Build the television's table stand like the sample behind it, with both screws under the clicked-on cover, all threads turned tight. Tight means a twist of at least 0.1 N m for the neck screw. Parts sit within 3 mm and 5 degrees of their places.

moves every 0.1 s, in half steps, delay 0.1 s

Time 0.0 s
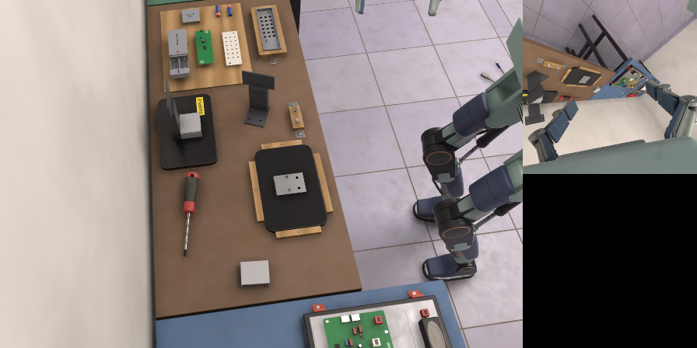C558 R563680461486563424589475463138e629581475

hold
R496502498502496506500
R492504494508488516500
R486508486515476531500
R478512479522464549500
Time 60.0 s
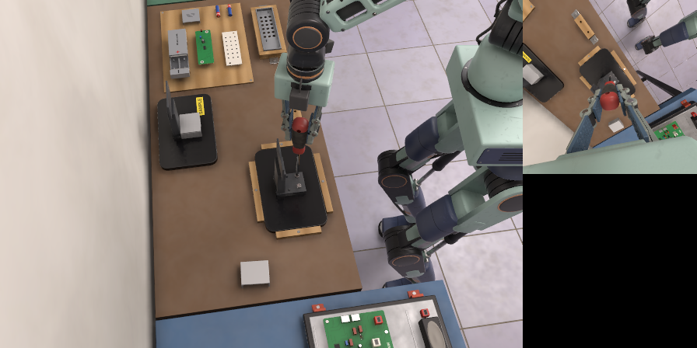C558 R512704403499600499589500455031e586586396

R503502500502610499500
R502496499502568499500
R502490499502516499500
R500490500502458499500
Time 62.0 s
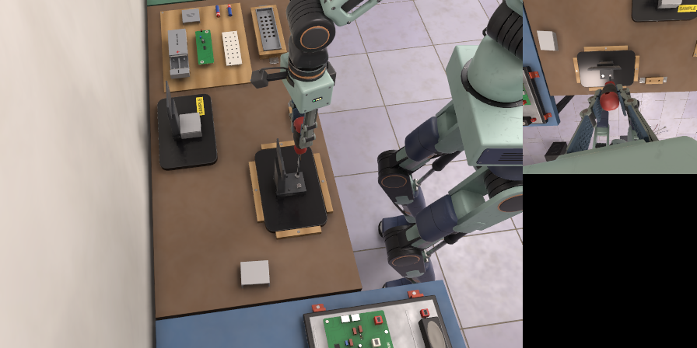C558 R513702402501600500445500584031e583581415

R501500502500388500500e499498511
R501500502500386500500
R500500500500386500500
R500498503500388500500
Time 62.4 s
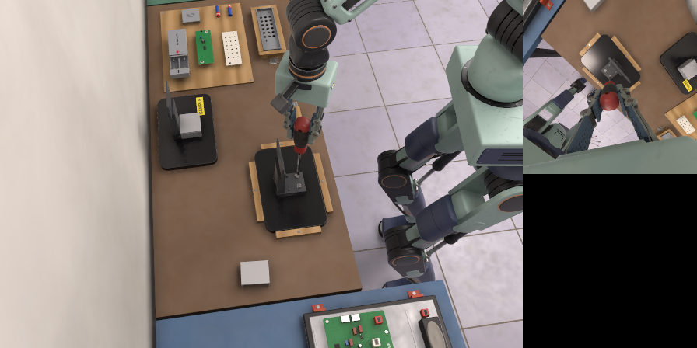C558 R513702402500600500401500514031e583581418

R500500503499396498500
R501506502500434500500
R500512500500476500500
R500510500
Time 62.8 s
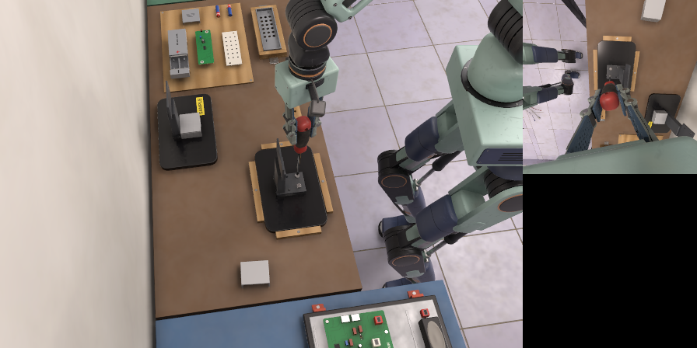C558 R513703403500600500410500456031e582581421

hold
hold
R502504499502548499500
R503504497502596499500
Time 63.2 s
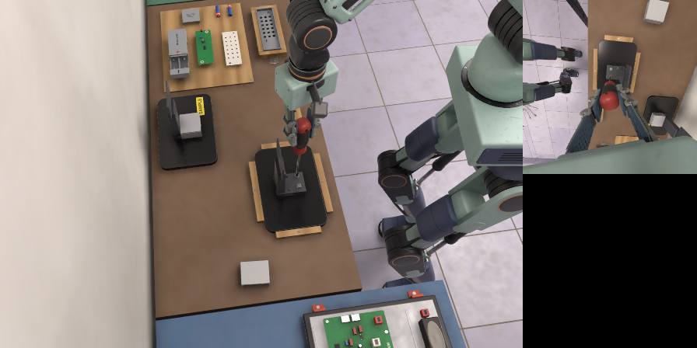C558 R513704403499600500409499458031e582581420

R503504497500614500500
R502504499500614500500e504504476
R502504499499614498500
R500504497499616498500
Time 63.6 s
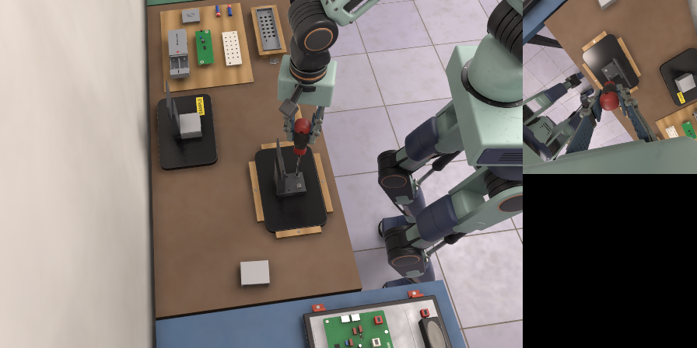C558 R513704403499600500404499528031e583581417

R502504499500616500500
R502504499499614498500
R502504499499616498500
R500504497500616497500e500506469
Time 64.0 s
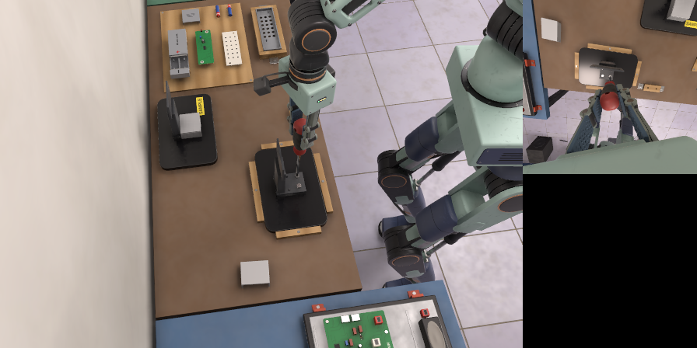C558 R513704402499600500459500591031e584582413

R500504497500616497500
R502504499499614498500
R500504500500614500500
R500504500499616498500
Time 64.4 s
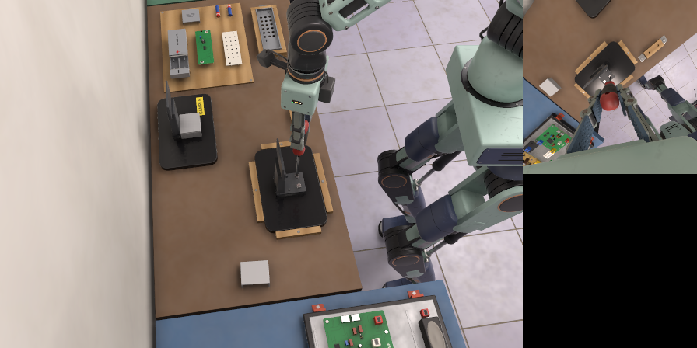C558 R513704402500600500542500591031e584583408

R500504500499616498500
R500504500500616500500e505512465
R502504499500616500500
R503504500500616500500
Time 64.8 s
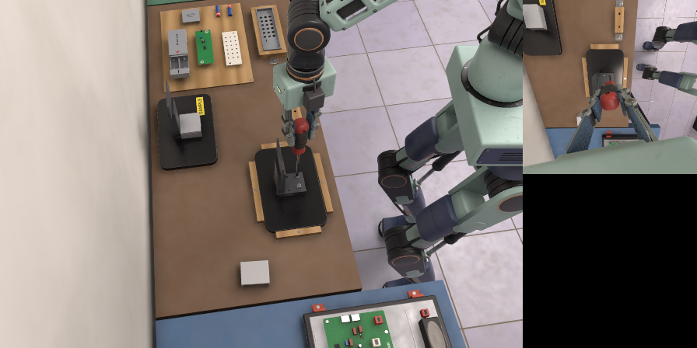C558 R512704403500600500598500517031e586585400

R501504502500616500500
R501504502499616498500e502520455
R503504500502616499500
R504502499502608499500
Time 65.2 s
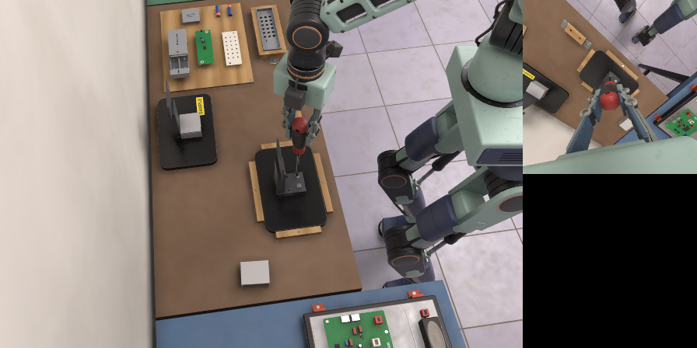C558 R512704403499600499584500446031e587587395

R503496500502568499500
R500490500500516497500
R500490500500458497500
R499496498500412500500
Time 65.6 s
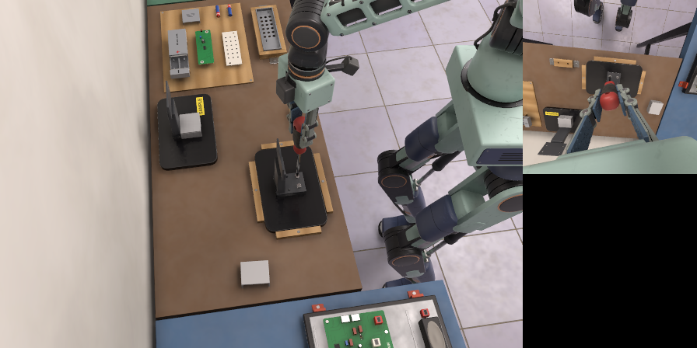C558 R513703403500600500552500415031e588589390

R499498498500390500500
R499498498500386500500
R497500497497388500500
R500500497499388498500
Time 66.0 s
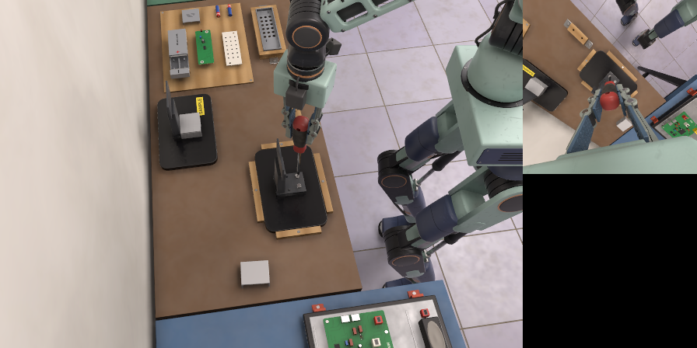C558 R513702403500600500595500469031e587586397

R502498499499386498500
R502498499500386500500
R500500500500388500500e496494521
R502500499499388498500
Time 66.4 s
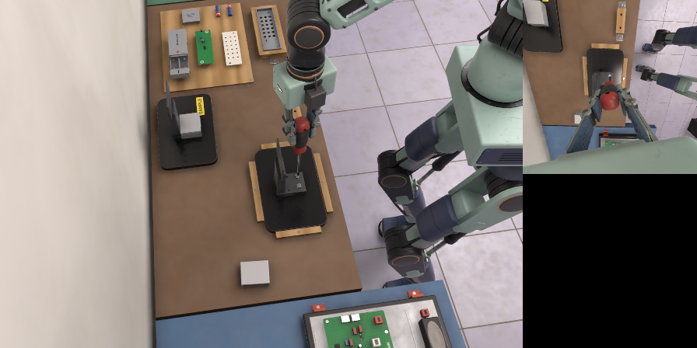C558 R513702402500600500586500552031e585583405

R502500499499388498500
R500498500500386500500
R503498500500388500500
R503500500499388498500
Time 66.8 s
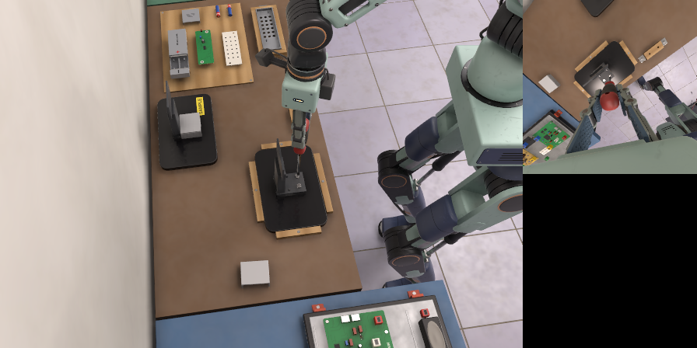C558 R513702402500600500507500600031e585582411

R501500502499386498500
R500500500500386500500
R500500500500388500500e499498511
R501500502500386500500
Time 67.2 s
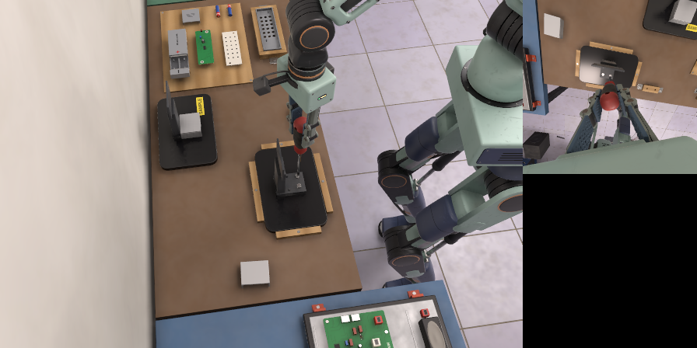C558 R513702402500600500429500571031e584581415

R501500502500386500500
R500498503500386500500
R500498503499386498500
R498502501500396497500
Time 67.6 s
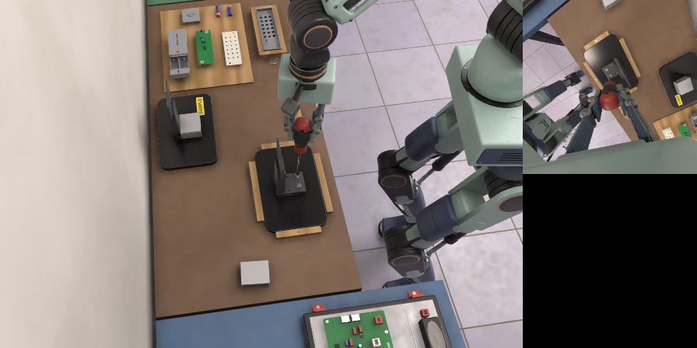C558 R513702403500600500400500492031e583581419

R500508500500436500500
R502512499500476500500
R503508500
R501504502
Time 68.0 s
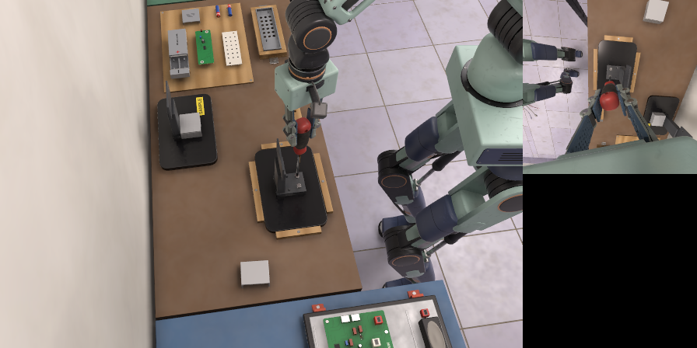C558 R513704403499600500411499454031e582581420

hold
hold
R502504499500548500500
R502504499500596500500
